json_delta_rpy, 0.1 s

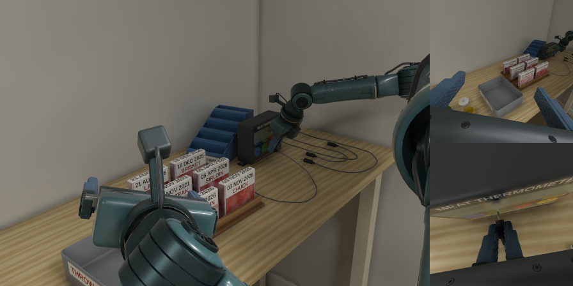R 600 -372 50, 45 -6 -89, -14 -99 0, 11. L 365 467 357, 73 -65 -22, -68 -67 -28, 110. Base. Camera 35 808 620, 51 -77 -39, -84 -54 -3

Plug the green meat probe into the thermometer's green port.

{"right": {"position": {"x": 4.0, "y": -0.8, "z": -0.2}, "rotation": {"roll": 0.0, "pitch": -0.2, "yaw": 0.0}, "grip": 0.00}}
